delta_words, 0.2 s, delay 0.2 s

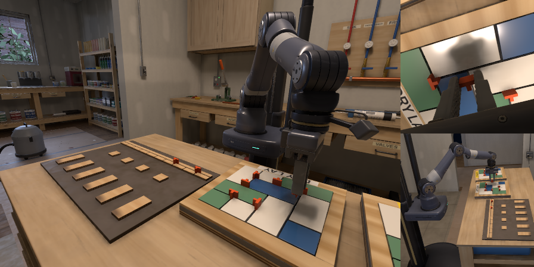R 208 211 368, 0 100 0, -62 0 -79, 21. Base. Camera 290, 0 27 96, 100 -2 0

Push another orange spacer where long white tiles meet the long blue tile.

R left 1 down 15 cw 1 close 21 B500500500
